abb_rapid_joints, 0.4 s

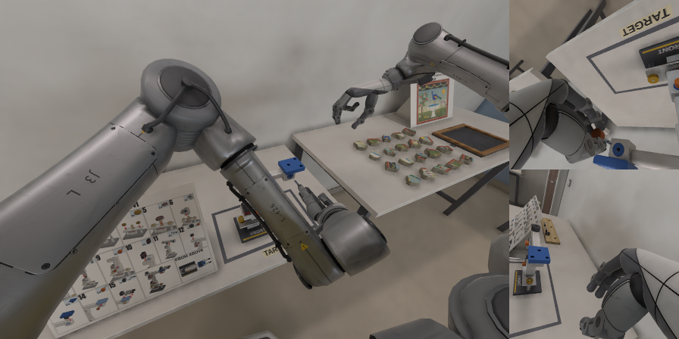R joints 67 84 -49 80 136 -79 -42, 622 -432 351, -9 26 -96, 50 85 18, 38, tips 14 23 134, 25 78 135, 7 77 136, -11 43 72. L joints 113 -3 -101 117 42 -92 2, 450 -229 241, 99 13 -6, -3 58 82, 9, tips 16 -36 135, 27 -61 135, 6 -61 135, -11 -46 60. Torso joints 666. Base. Camera 138 -21 632, 74 -15 -66, -20 -98 0
T_ROB_R: MoveAbsJ [67.2,83.9,-48.6,80.1,135.9,-78.6,-42.3], vmax, fine, tool0;
T_ROB_R: g_MoveTo 37.9;
T_ROB_R: Set_thumb [14.1,23.4,133.8];
T_ROB_R: Set_index [25.5,77.7,135.3];
T_ROB_R: Set_middle [7.0,77.4,135.5];
T_ROB_R: Set_ring [-10.6,43.0,71.6];
T_ROB_L: MoveAbsJ [113.0,-2.7,-101.1,117.4,42.4,-92.2,2.2], vmax, fine, tool0;
T_ROB_L: g_MoveTo 8.8;
T_ROB_L: Set_thumb [16.1,-36.0,134.7];
T_ROB_L: Set_index [26.6,-61.0,135.4];
T_ROB_L: Set_middle [6.4,-61.0,135.1];
T_ROB_L: Set_ring [-10.8,-46.2,60.0];
Set_torso [666.0];
Set_base [0.0,0.0,0.0];

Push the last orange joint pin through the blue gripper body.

T_ROB_R: g_MoveTo 37.8;
T_ROB_R: Set_thumb [14.2,23.2,133.8];
T_ROB_R: Set_middle [7.0,78.2,135.5];
T_ROB_R: Set_ring [-10.6,43.0,70.8];
T_ROB_L: MoveAbsJ [112.3,-2.0,-101.7,118.0,41.0,-92.7,1.3], vmax, fine, tool0;
T_ROB_L: g_MoveTo 0.0;
T_ROB_L: Set_thumb [14.1,-49.8,130.7];
T_ROB_L: Set_index [23.7,-52.9,132.6];
T_ROB_L: Set_middle [6.3,-56.2,133.1];
T_ROB_L: Set_ring [-10.8,-46.3,60.0];
Set_base [-0.1,0.0,0.0];
